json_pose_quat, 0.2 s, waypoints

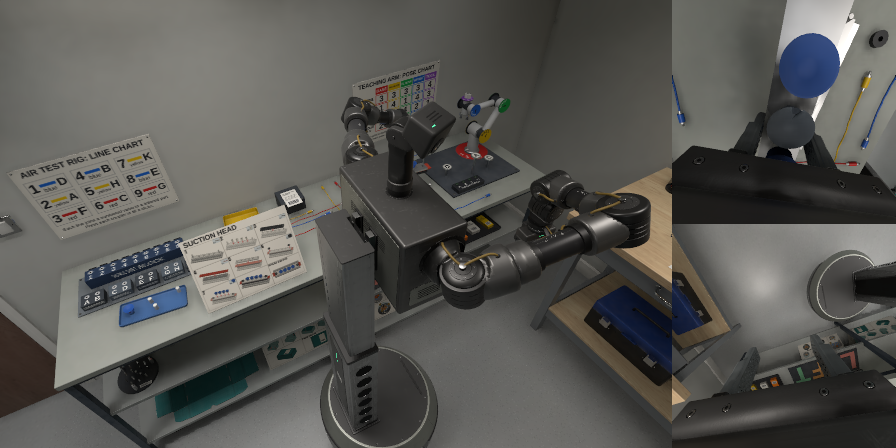R 493 -107 256, 0 0 -100, -100 10 0, 71. L 436 615 134, 0 0 -100, -7 -100 0, 50. Base. Camera -369 -653 1248, 25 68 -69, 91 -40 -7
{"right": {"position": [0.493, -0.107, 0.256], "rotation": [0.000, -0.672, 0.740, 0.001], "gripper": 0.071}, "left": {"position": [0.436, 0.615, 0.134], "rotation": [0.000, 0.999, -0.035, 0.001], "gripper": 0.050}, "base": [0.000, 0.000, 0.000]}

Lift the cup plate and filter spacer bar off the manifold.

{"right": {"position": [0.493, -0.106, 0.256]}, "left": {"position": [0.419, 0.668, 0.118], "rotation": [-0.001, 1.000, 0.002, 0.000], "gripper": 0.038}}
